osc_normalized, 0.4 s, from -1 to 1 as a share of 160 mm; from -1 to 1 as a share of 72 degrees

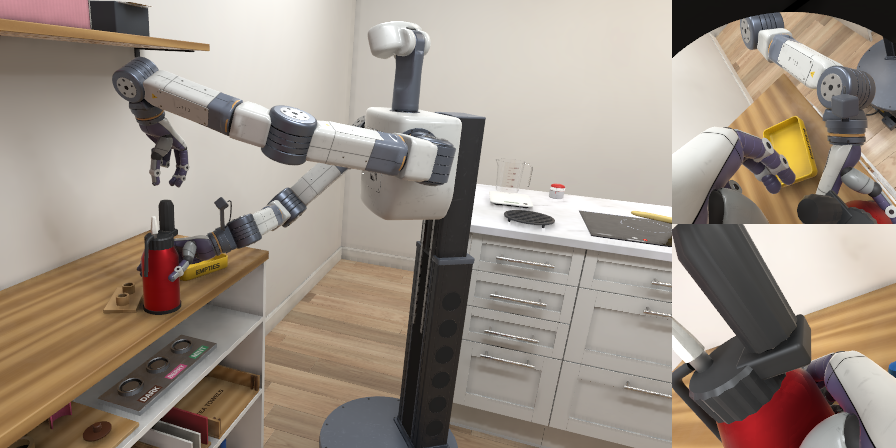R 671 155 91, 56 72 -41, 79 -62 0, 71, tips 15 7 125, 20 92 126, 3 92 125, -13 93 122, -28 92 108. L 649 118 295, 16 14 -98, 59 78 21, 46, tips 15 -17 124, 24 -77 125, 6 -78 125, -10 -40 66, -21 -39 59. Base. Camera 567 1256 546, -25 -92 -29, -97 25 6

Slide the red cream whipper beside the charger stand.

[0.000, 0.002, -0.010, 0.000, 0.000, 0.000, -0.15, 0.000, 0.000, 0.000, 0.000, 0.000, 0.000, 0.000, 0.000, 0.000, 0.000, 0.000, 0.000, 0.000, 0.000, 0.000, 0.008, -0.012, -0.010, 0.007, 0.009, 0.001, 0.05, 0.000, 0.000, 0.000, 0.000, 0.000, 0.000, 0.000, 0.000, 0.000, 0.000, 0.000, 0.000, 0.000, 0.000, 0.000, 0.000, 0.000, 0.000]
